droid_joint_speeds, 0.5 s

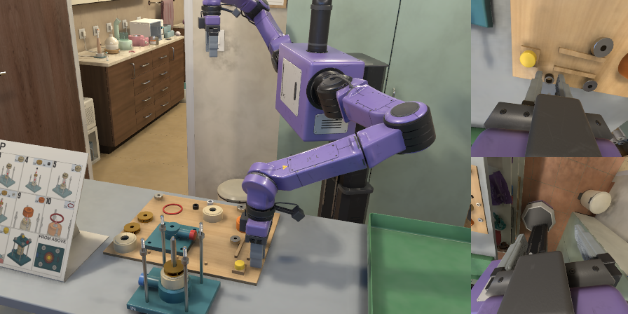R joints 160 56 57 116 89 126 -171, 360 -225 399, 0 0 -100, 0 -100 0, 94. L joints 66 104 89 118 -75 -77 14, 333 479 25, 0 0 -100, -40 -92 0, 29. Torso joints 793. Base. Camera 552 1303 676, -17 -90 -41, -98 18 3

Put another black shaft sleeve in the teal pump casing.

[0.00, 0.01, 0.00, 0.00, 0.00, 0.00, 0.00, 0.00, 0.05, 0.06, 0.08, 0.06, 0.11, -0.15, 0.03, 0.88, 0.000, 0.000, 0.000, 0.000]
